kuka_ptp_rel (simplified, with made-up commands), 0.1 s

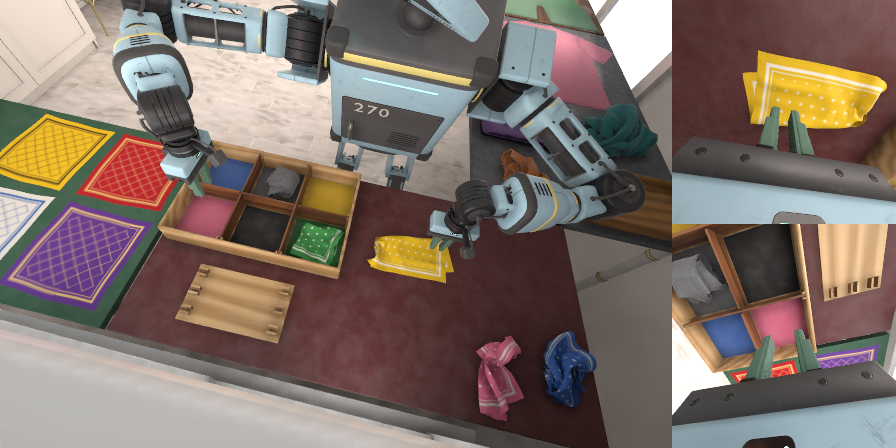R joints 141 74 -116 115 98 -88 -50, 419 -390 213, 1 1 -100, 100 -1 1, 30. L joints 90 54 -83 132 73 -90 -102, 353 208 83, 0 0 -100, 1 -100 0, 14. Torso joints 444. Base. Camera 785 -43 793, -51 -4 -86, -22 97 9

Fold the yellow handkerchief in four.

L: PTP_REL {A1 -0.89, A2 0.71, A3 -0.41, A4 -1.04, A5 -0.97, A6 1.15, A7 -1.50}
L: GRIP(7.9)
